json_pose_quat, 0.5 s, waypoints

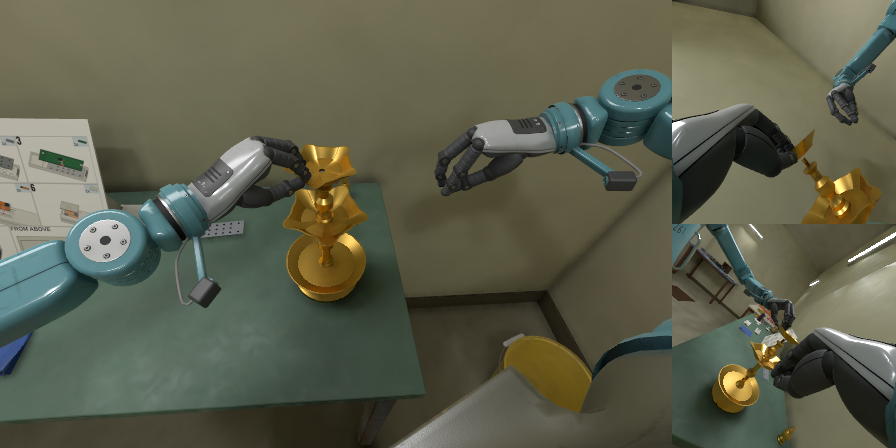R 376 -352 252, 24 43 -87, 42 76 50, 0, tips 13 43 123, 22 50 126, 4 53 125. L 458 -146 289, 22 -80 -56, -15 54 -83, 0, tips 16 -39 123, 20 -51 125, 6 -51 125. Base. Head -28 49. Camera 141 -36 572, 58 -31 -75, -46 -89 0
{"right": {"position": [0.376, -0.352, 0.252], "rotation": [0.065, 0.244, 0.935, 0.248], "gripper": 0.000, "thumb": [0.013, 0.043, 0.123], "index": [0.022, 0.050, 0.126], "middle": [0.004, 0.053, 0.125]}, "left": {"position": [0.458, -0.146, 0.289], "rotation": [0.064, -0.119, 0.875, -0.464], "gripper": 0.000, "thumb": [0.016, -0.039, 0.123], "index": [0.020, -0.051, 0.125], "middle": [0.006, -0.051, 0.125]}, "base": [0.000, 0.000, 0.000], "head": [-0.483, 0.851]}

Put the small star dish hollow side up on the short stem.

{"right": {"thumb": [0.014, 0.043, 0.122], "index": [0.022, 0.049, 0.125]}, "left": {"position": [0.457, -0.149, 0.283], "rotation": [0.065, -0.119, 0.875, -0.465], "thumb": [0.019, -0.062, 0.113], "index": [0.019, -0.034, 0.116], "middle": [0.005, -0.041, 0.119]}}
